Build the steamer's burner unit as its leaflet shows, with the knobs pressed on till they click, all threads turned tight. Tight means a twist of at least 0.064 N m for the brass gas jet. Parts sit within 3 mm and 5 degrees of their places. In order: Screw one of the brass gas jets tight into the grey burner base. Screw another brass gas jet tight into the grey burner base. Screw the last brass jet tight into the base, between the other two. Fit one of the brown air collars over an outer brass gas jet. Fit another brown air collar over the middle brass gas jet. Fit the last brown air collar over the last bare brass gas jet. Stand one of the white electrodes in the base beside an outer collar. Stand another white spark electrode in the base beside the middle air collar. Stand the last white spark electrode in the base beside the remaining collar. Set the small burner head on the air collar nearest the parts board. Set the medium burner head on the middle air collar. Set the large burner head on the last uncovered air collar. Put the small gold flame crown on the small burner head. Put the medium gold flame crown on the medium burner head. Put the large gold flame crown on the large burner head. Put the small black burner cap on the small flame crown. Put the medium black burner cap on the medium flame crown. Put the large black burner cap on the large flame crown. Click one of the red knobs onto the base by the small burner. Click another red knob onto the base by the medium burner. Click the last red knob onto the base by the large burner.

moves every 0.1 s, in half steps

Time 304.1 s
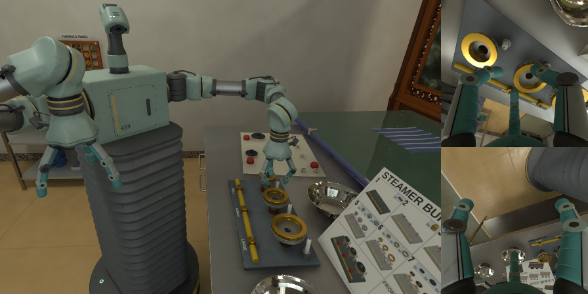C527 R428579371500600501572500570142t500418647i571541647m429541647e366545350 L551625447501600499592499460049t500537647i525485647m472484647e549565518

L485520675t500487500i495503500m506503500
L485520675t500488499i496502499m505503499
L485520675t500497499i492504498m506503498
L485520675t500498500i498501500m502501500
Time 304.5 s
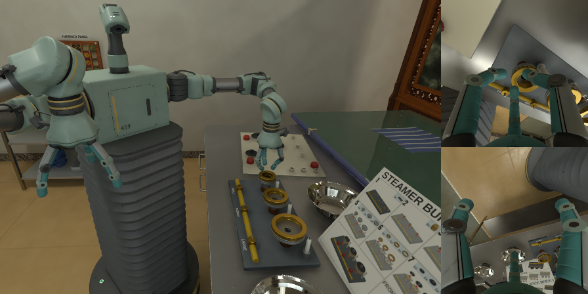C527 R428579372500600500572500570142t500418647i571541647m429541647e366545350 L549629474501600499592499460030t500524646i519489646m480488647e543566545

L482520674t500497499i497502499m503502499
L482520674t500499500i502499500m499500500
L484520673t500499500i502499500
L484520673i502499501
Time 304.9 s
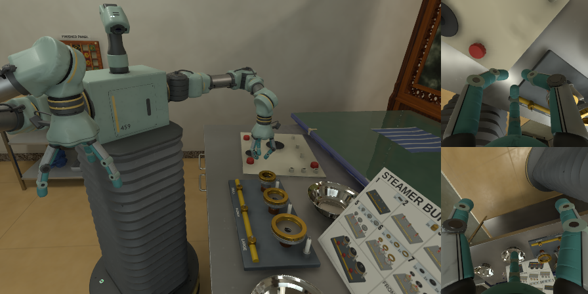C527 R428579372500600500572500570142t500418647i571541647m429541647e366545350 L547632501500600500592500460027t500523646i518489646m481490646e530565570

L485518671
L484518664
L487516650e392484586
L486514630
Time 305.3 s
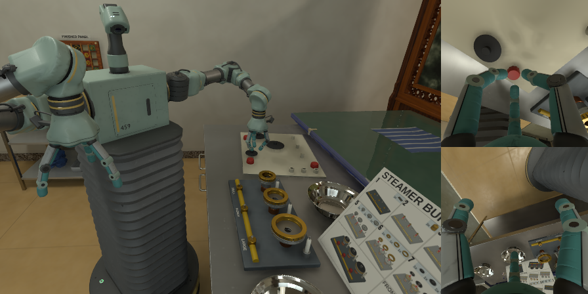C527 R428579372500600500572500570142t500418647i571541647m429541647e366545350 L545635524500600500592500460028t500522646i519489647m481489646e512562588

L489514603
L492514577
L494510549
L497504526
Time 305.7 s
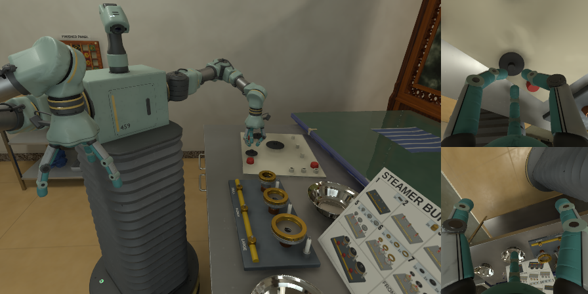C527 R428579372500600500572500570142t500418647i571541647m429541647e366544350 L544638541500600500592500460028t500522646i519489647m481489646e501560594

hold
L497498504
hold
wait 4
L496498497
